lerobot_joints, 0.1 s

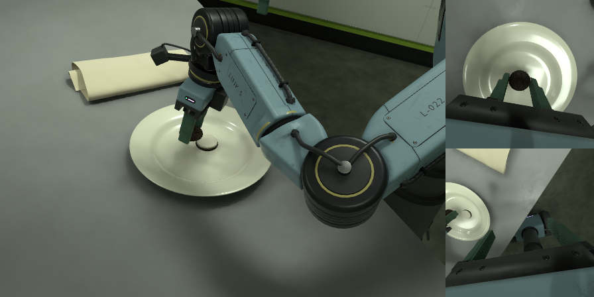R joints 90 8 -76 89 -90 104 -100, 421 21 225, 0 0 -100, 0 -100 0, 110. L joints 42 50 -41 107 56 -98 39, 462 307 63, 19 1 -98, 0 -100 -1, 43. Torso joints 203. Camera 210 873 557, 24 -72 -66, -92 -38 8
{"right_j1.pos": 90.0, "right_j2.pos": 8.5, "right_j3.pos": -75.7, "right_j4.pos": 88.7, "right_j5.pos": -90.3, "right_j6.pos": 104.4, "right_j7.pos": -99.8, "right_grip.pos": 100, "left_j1.pos": 41.7, "left_j2.pos": 49.7, "left_j3.pos": -40.7, "left_j4.pos": 106.8, "left_j5.pos": 56.4, "left_j6.pos": -97.5, "left_j7.pos": 38.8, "left_grip.pos": 39, "t1.pos": 203.5}

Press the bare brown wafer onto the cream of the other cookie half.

{"right_j1.pos": 90.0, "right_j2.pos": 8.5, "right_j3.pos": -75.7, "right_j4.pos": 88.7, "right_j5.pos": -90.3, "right_j6.pos": 104.3, "right_j7.pos": -99.8, "right_grip.pos": 100, "left_j1.pos": 40.4, "left_j2.pos": 47.7, "left_j3.pos": -42.0, "left_j4.pos": 110.7, "left_j5.pos": 54.7, "left_j6.pos": -99.0, "left_j7.pos": 43.4, "left_grip.pos": 32, "t1.pos": 203.4}
